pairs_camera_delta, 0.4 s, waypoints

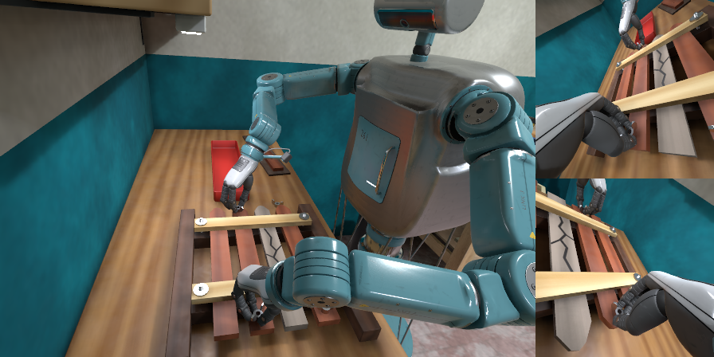R -84 76 804, -9 88 47, -68 30 -67, 8, tips 15 34 124, 21 59 126, 4 55 124. L -18 240 512, -8 88 48, 73 38 -56, 9, tips 15 -36 124, 21 -61 125, 4 -58 124. Base. Camera 520, 8 -88 -47

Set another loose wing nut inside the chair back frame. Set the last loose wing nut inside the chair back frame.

R: position x=+0 y=+1 z=+1 rotation rx=+0.1 ry=+0.0 rz=-0.1 grip=-8 thumb thumb_x=+0 thumb_y=+0 thumb_z=+0 index index_x=+0 index_y=-1 index_z=-1 middle middle_x=+0 middle_y=+0 middle_z=+0 | L: position x=+0 y=+1 z=+0 rotation rx=+0.0 ry=+0.0 rz=-0.1 grip=-3 thumb thumb_x=+0 thumb_y=+0 thumb_z=+0 index index_x=+0 index_y=+1 index_z=+0 middle middle_x=+0 middle_y=+0 middle_z=-1 | base forward=+0 left=+0 turn_left=+0.0
